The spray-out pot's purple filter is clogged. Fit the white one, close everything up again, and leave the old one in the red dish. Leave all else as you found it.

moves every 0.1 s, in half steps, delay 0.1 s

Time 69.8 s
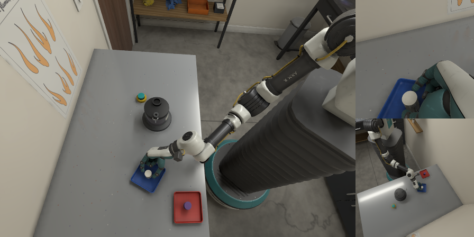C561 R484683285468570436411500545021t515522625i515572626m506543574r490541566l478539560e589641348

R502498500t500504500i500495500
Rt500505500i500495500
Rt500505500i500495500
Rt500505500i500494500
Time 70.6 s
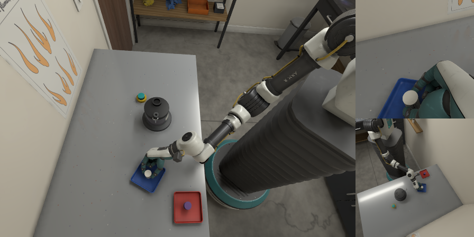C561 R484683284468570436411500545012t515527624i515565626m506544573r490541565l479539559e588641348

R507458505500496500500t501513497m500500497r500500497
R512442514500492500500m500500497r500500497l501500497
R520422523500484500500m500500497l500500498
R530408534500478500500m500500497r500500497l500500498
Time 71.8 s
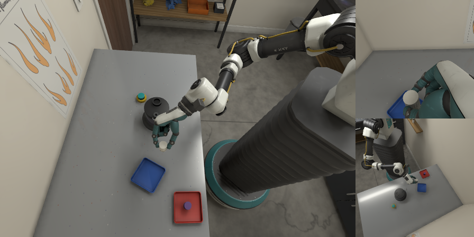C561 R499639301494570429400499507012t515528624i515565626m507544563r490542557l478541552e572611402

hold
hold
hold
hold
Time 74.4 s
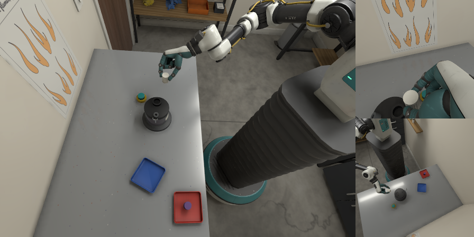C561 R498636372470570435409499542012t515528624i515565626m507545563r490542556l478541552e601605439

hold
hold
hold
hold
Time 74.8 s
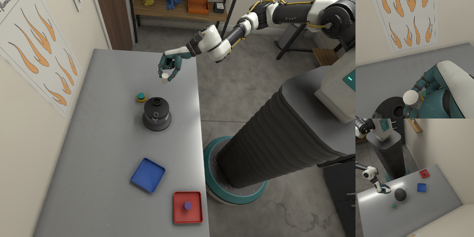C561 R497636371470570435409499542012t515528624i515565626m507545563r490542556l478541552e600605439

hold
hold
R495508493
R490520488t500511497r500501499
R482538479
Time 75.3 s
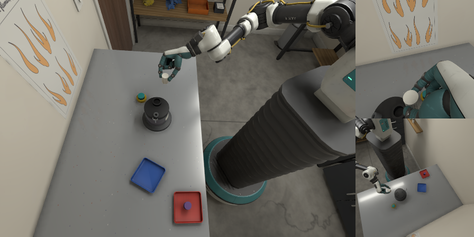C561 R497637371470570435409499542012t515528624i515565626m507545563r490542556l478541552e601607438

R479546473
R481542473500498500500
R487532480
R492518489
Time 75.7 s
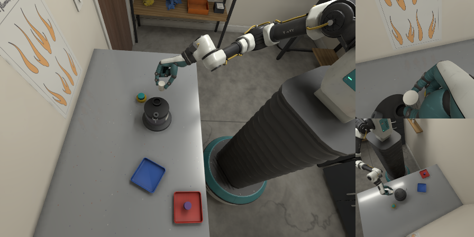C561 R493646366470570435409499541012t515527624i515565626m507545563r490543556l478541551e603626421

hold
hold
R502496500
hold
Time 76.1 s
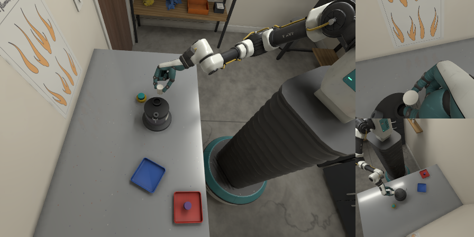C561 R492648366470570435409499541012t515527624i515565626m507545563r490543556l478541551e603627420

R499496496502500498500
R496498490505500495500
R493500481513500492500
R489502469523500490500
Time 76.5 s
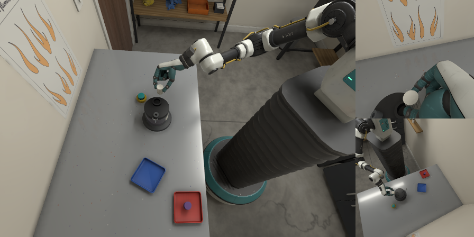C561 R492648365472572436409500541012t515527624i515565626m507545563r490543556l478541551e601629416

R486502464528500487500
R484504462528500487500
R487508468525500490500
R492516477517500493500
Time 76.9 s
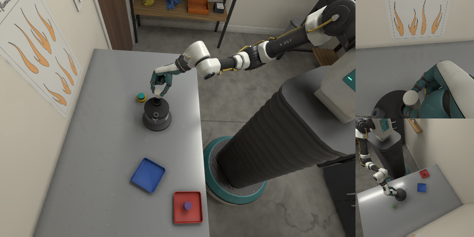C561 R489650359478584450409500541012t515527624i515565626m507545563r490543556l478541551e594636397

R498520488509500494500
R501518496
R502514498
R502508498
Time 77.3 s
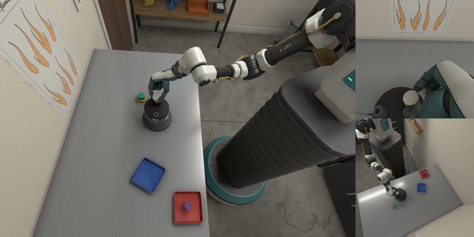C561 R488654357481588456409501541012t515527624i515565626m507545563r490543556l478541551e594637392

R501504496498500502500
R501502496496500503500
R502502498489500506500
R502500502481500509500
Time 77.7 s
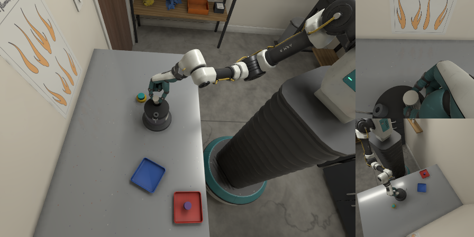C561 R488655357480587454409501541012t515527624i515565626m507545563r490543556l478541551e595638392

R505502507474502512500
R508504509472502513500
R508506509474500512500
R505506507481500509500
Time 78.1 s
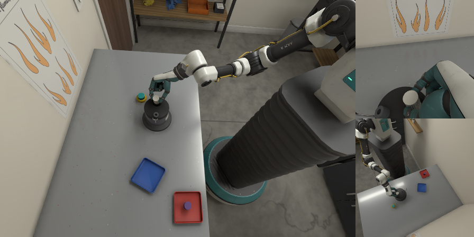C561 R489656358473576440409501542012t514527624i515565626m507545563r490543556l478541551e600637402

R505508505487500506500t502512497i502488496
R502508502
R502508500
hold
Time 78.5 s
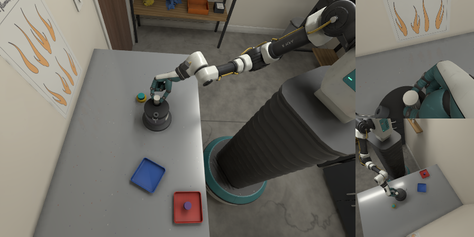C561 R489658359471569434409501541012t515527624i516564625m507545563r490543556l478541551e602636405

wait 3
Rt500506499i500494499
Rt499500500i499500500
Rt500498500i500502500
Rt500496500i501504500
Rt500490500i501511500m500500502r500499502l500500502
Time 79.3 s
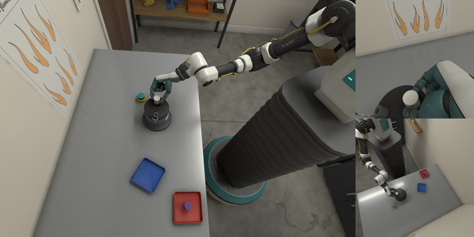C561 R489658359471570434409501541015t515525624i515566625m507545563r490543556l478541551e602636405

Rt500490500i500511500m500499507r500497503l500499504
Rt500494500m500499509r500498506l500499503
Ri499503500m500499507r500499504l501498505
Rm500500505r500500503
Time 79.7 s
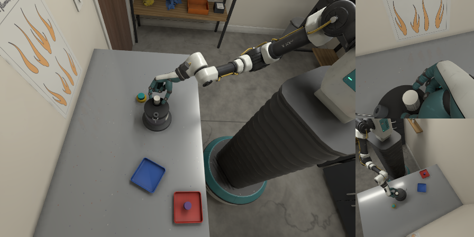C561 R489659359471570434409501541029t515516624i515577625m507543571r490540561l478540555e603636405

R502496498r500500502l501499504
Rm500500502r500500502
Rr500500502
Rr500500502
Rr500500502
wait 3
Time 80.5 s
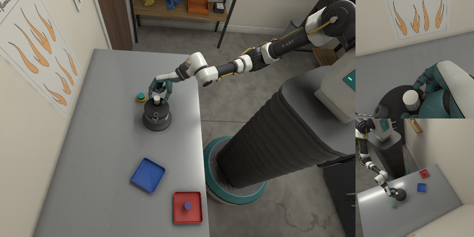C561 R489658359471570434409501541029t515516624i515578626m507543574r490540566l479539559e603636405

hold
R502496498
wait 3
R502486498t500498500i500502500
R502472500
R499456504
R492452513500498500500
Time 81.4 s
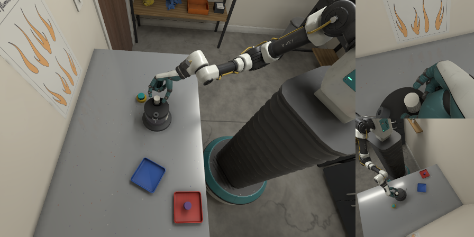C561 R489654359471570434409501541031t515515624i515579625m507543574r490540566l479539559e602635407

R481458530
R471474547502496500500
R461496567502494500500
R454512579500492500500
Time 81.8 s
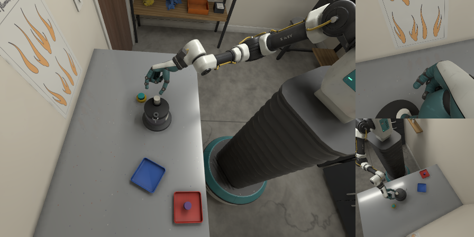C561 R484649368473570434408501539032t515515624i515579625m507543574r490540566l479539559e596627416

R453530581500494500500
R454542577500494500500
R462556565
R470564552502496502500
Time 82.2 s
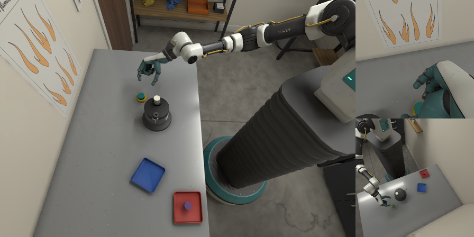C561 R474657383476570432406501534032t515515624i515579625m507543574r490540566l479539559e590621419

R481570534
R489566520
R497554507500500500500
R500536502
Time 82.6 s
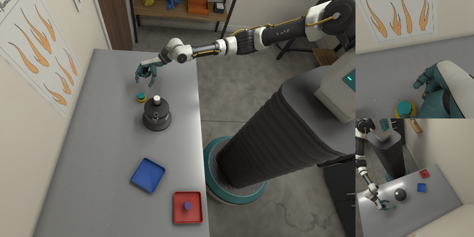C561 R471670389476570432406500533032t515515624i515579625m507543574r490540566l479539559e587623415

R502516498
hold
hold
hold
hold
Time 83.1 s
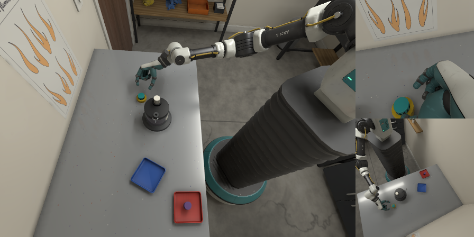C561 R471674389476570432406500533032t515515624i515579625m507543574r490540566l479539559e585624412

hold
R504496499
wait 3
R499504494
R496512487
R490524477502498502500
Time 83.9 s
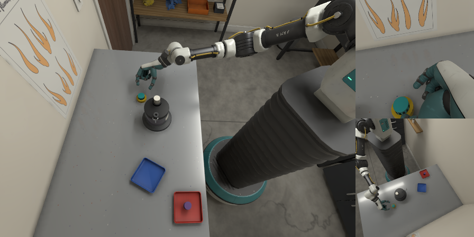C561 R471675388477570432406500533032t515515624i515579625m507543574r490540566l479539559e585624410

R487532472
R489532471
R493528473t500506500i500495500
R497518480
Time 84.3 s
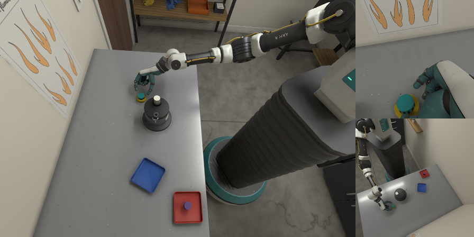C561 R468681384477570433405500532032t515515624i515579625m507543574r490540566l479539559e581626404

R498510486i500495500
R501504492t500504500i500494500
Rt500504500i500494500
Rt500504500i500494500
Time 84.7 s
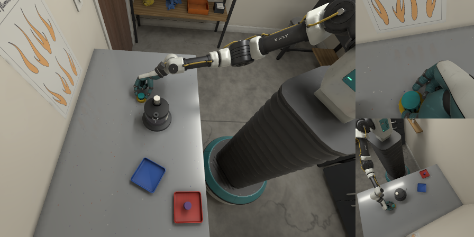C561 R467684381477570433405500532023t515520624i515574626m507543574r490540566l479539559e579626400

Rt500504500i500494500
Rt500502499i500496499
Rt500508498i501492498m500500499r500500499l500500499
Rt501513497i502487496m500500497r500500497l501500497
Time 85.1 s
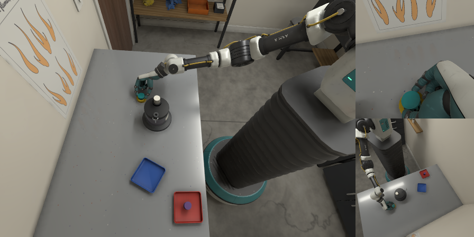C561 R467684381477570433405500532019t515522624i515569626m507543574r490540566l479539559e579626400

Rt501515497i502486497
R502490500m500500497r500500497
R502482498t501515497m500500497r500500497l501500498
R504474497i502486496m500500497l500500498
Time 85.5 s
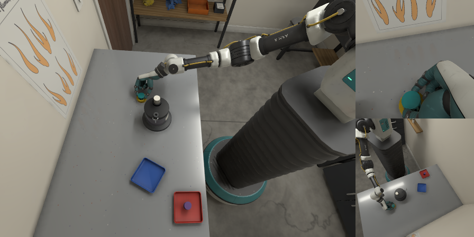C561 R467684381477570433405499532017t515524624i515568626m507543570r490540562l479539556e579626400

R504468497m500500497r500500497l500500498
R506454499m500500497r500501497l500500498
R508434497
R511412494t502514497m500500497r500501498l500501498
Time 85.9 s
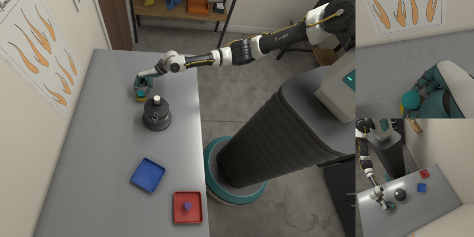C561 R468677381477570433405500533017t515524624i515568625m507544567r490540559l479539554e582626404

R519398491500502500500
R530394485
R543402479500504500500m500501498r500501499l500501499
R554414473498504500500
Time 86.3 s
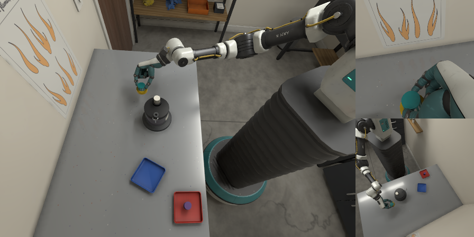C561 R472658379476571434406499534017t515524624i515568625m507544564r490541557l478540552e589624415

R565432467498506498500
R573450464498506498500r499501499l500501499
R577466461498506500500
R569478464498506500500
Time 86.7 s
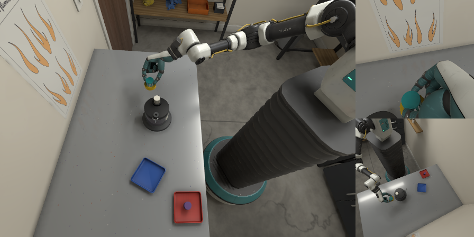C561 R483646374473571435407500538018t515524624i515568625m507545563r490542557l478541551e595621424

R552488471500504500500
R532494483500502500500
hold
hold
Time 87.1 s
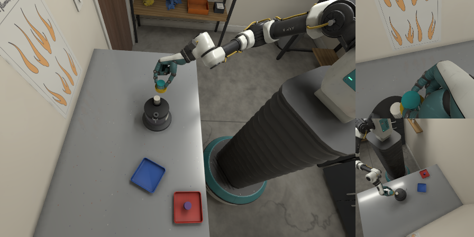C561 R494643369471570435409500541018t515524624i515568625m507545563r490542556l478542551e602620428

R500500498
hold
hold
hold
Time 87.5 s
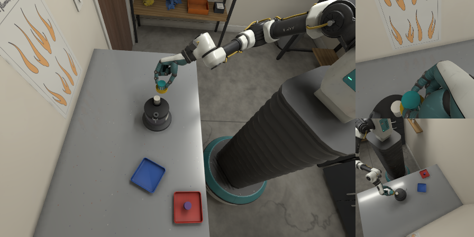C561 R494644369471570435409500541018t515524624i515568625m507545563r490542556l478542551e602620428

R496496490504500497500
R493496481508500497500
R485496468513500494500
R481496459519502491500
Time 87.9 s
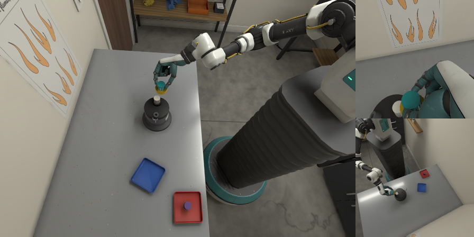C561 R493644367472573437409500541018t515524624i515568625m507545563r490542556l478542551e601623425

R478496451523500490500
R480498451523500490500
R483504460517500493500
R489508471509500494500
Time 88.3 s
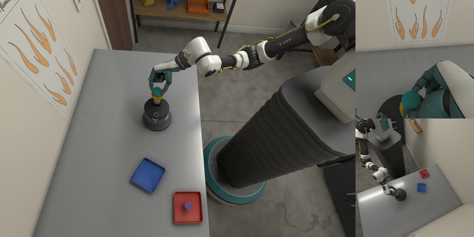C561 R488644358477583450409500541018t515524624i515568625m507545563r490542556l478542551e593635399

R498514486506500497500
R501516496
R504514501
R505512503498500502500
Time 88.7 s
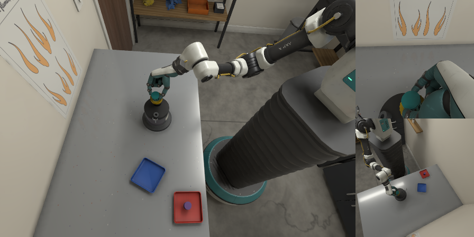C561 R488648356479585452409500541018t515524624i515568625m507545563r490542556l478542551e593636394

R505508507493500505500
R506506509485500507500
R506504511479500510500
R508506509475500510500
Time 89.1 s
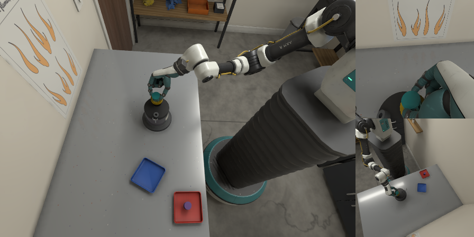C561 R488650358475579444409500541018t515524624i515568625m507545563r490542556l478542551e597635401

R507508505477500510500
R504510501483500509500
R502514500491500506500
R502516498
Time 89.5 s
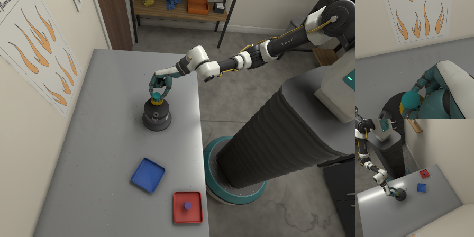C561 R489652359471571436409500541018t515524624i515568625m507545563r490542556l478542551e600635406

R502516498
R502514498
R502508500
hold
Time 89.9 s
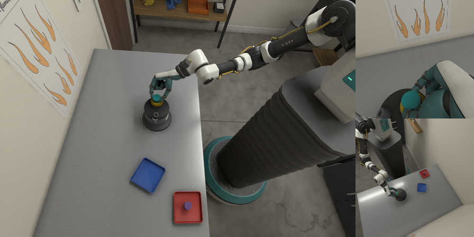C561 R489655359471570435409500541017t515524624i515568625m507545563r490542556l478542551e602635406

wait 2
Rt500507499i501493499
Rt499500500i500500501
Rt500498500i500502500
Rt500496500i500504500
Rt500490500i500511499m500499503r500499502l500499501
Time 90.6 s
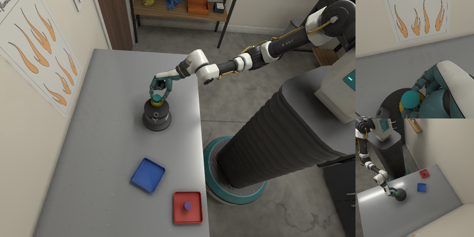C561 R489655359471570435409500541021t516521624i515570626m507545563r490542556l478542551e602635406

Rt500488500i500513500m500499506r501497503l500500503
Rt500492500i500509500m499500507r500498506l500499503
Rm499500506r500499504l501498506
Rm500500506r500500503
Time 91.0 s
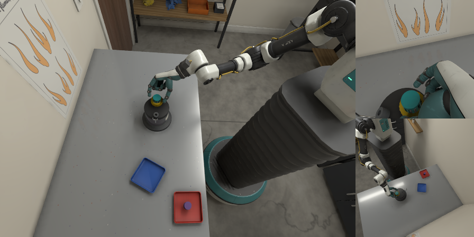C561 R489655359471570435409500541037t516511625i515582626m506544569r490540560l478541554e602635406

Rr500500502l501500503
Rr500500502l500500502
Rm500500501r500500502
Rr500500502
Rr500500502l501500501
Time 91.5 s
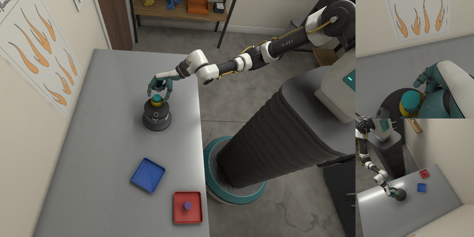C561 R489655359471570435409500541037t516511625i515582626m506543574r490540564l478539559e602635406

hold
R500494498
R500484498
R502472498r500500501
R502466498506500497500
R501464496513500494500
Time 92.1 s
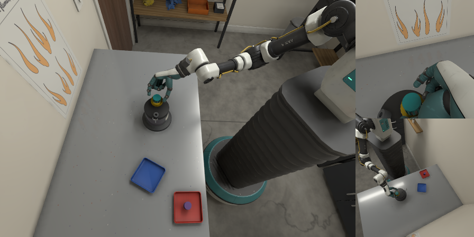C561 R489653359471570435409500541037t516511625i515582626m506543574r490540566l479539559e601635406

R499466494521500490500
R499474492524500488500
R499480492530500487500
R499484492534500484500
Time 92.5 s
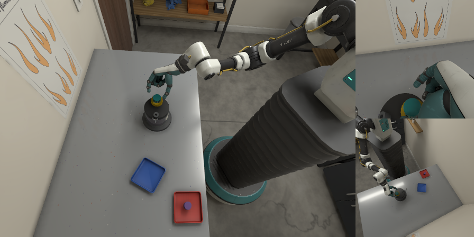C561 R489647359475579444409500541037t516511625i515582626m506543574r490540566l479540559e596635403

R499486492534500484500
R499488492534500484500
R499490492534500484500
R501492492534500484500
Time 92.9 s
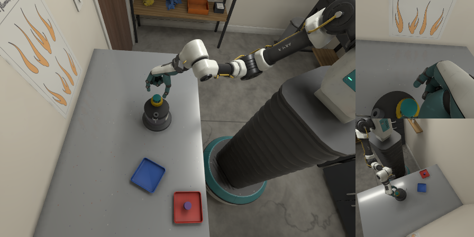C561 R489646358485593466409500541037t516511625i515582626m506543574r490540566l479540559e587636385

R501494492534500484500
R501496492534500486500
R501500492530500487500
R501506494525500490500
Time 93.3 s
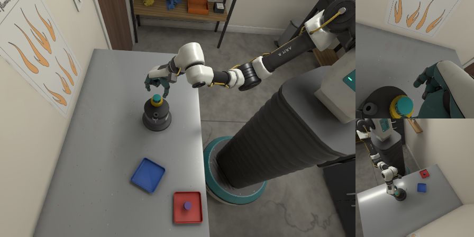C561 R489645358495599489409500541037t516511625i515582626m506543574r490540566l479540559e582634370

R501514496517500491500
R502518498512500496500
hold
R504502499502500500500
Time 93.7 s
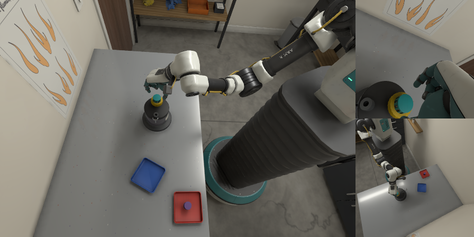C561 R489649357500600500409500541037t516511625i515582626m506543574r490540566l479540559e582634366

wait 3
Rt499500500i500501500m500500501
Rt499495501i502507501m499501512
R502496500t499487501i505515501m498511532
Rt500480499i506520499m499540547
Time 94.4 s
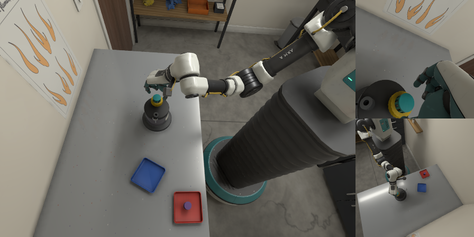C561 R489649357500600500409500541041t515508625i516586626m506543581r490540566l479540559e582634366

Rt500482498i506513499m501559538
Ri504509498m502546519
Rm502529503
Ri501503499m500511499
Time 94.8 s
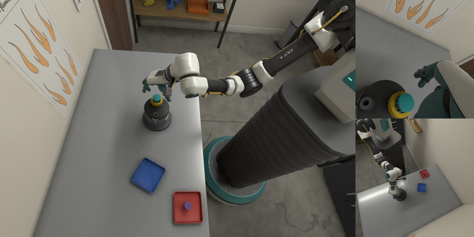C561 R489649358500600500409500541096t515489623i523604625m506598626r490540566l479540559e582634366

hold
hold
Rm500501500
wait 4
R502496500500482502500t500510501i500494501m500494500
